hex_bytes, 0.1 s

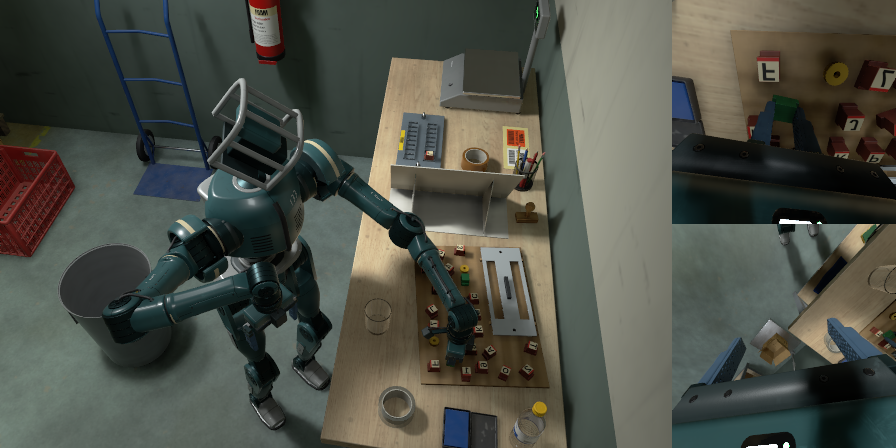R -180 1214 703, 0 100 0, 73 0 68, 110. L 293 1509 780, 0 100 0, 24 0 97, 25. Base. Camera 1560, -2 76 65, 100 3 0

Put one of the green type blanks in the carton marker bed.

80080080080080080000080781D71B800800800FFF800800800
